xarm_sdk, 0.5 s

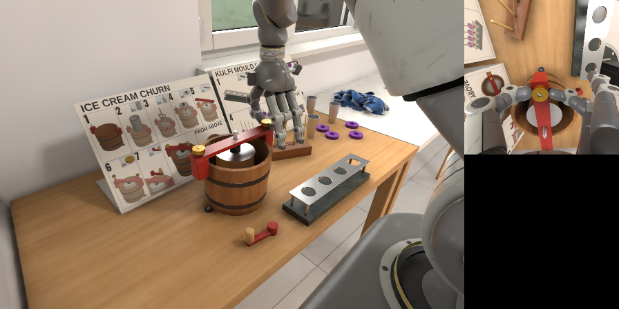R 533 -271 188, 0 0 -100, -98 19 0, 29, tips 0 -29 158, 30 95 176, 0 23 160, -30 95 176. Camera 102 248 503, 63 -57 -52, -67 -74 -1
arm.set_servo_cartesian([532.8, -270.8, 188.1, 180.0, 0.0, -100.9])
arm.set_gripper_position(165)
arm.move_thumb(0.0, -29.3, 158.1)
arm.move_index(30.3, 94.5, 176.4)
arm.move_middle(0.0, 23.5, 160.2)
arm.move_ring(-30.3, 94.7, 176.1)

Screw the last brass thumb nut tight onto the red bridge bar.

arm.set_servo_cartesian([533.9, -271.3, 188.6, 179.8, -0.1, -37.6])
arm.set_gripper_position(206)
arm.move_thumb(0.0, -31.4, 157.5)
arm.move_index(30.3, 122.2, 159.1)
arm.move_middle(0.0, 28.9, 160.1)
arm.move_ring(-30.3, 122.9, 158.1)
